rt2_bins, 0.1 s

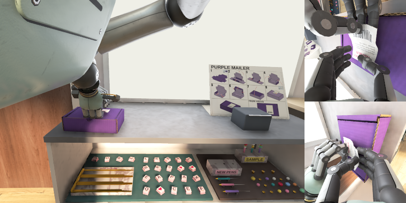R 563 28 810, 72 11 -69, -69 -3 -72, 0, tips 0 1 140, 23 12 147, 0 12 145, -23 11 147. L 633 22 803, -4 -64 -77, 5 77 -64, 15, tips 0 15 143, 23 -18 147, 0 -18 146, -23 -18 147. Base. Camera -57 -166 1029, 96 -4 -28, -4 -100 4

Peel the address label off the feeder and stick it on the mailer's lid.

0 128 128 128 128 128 128 255 128 128 128 128 128 128 128 128 128 128 128 128 128 128 128 128 128 128 212 128 128 128 128 128 128 128 128 128 128 128 128 128 128 128
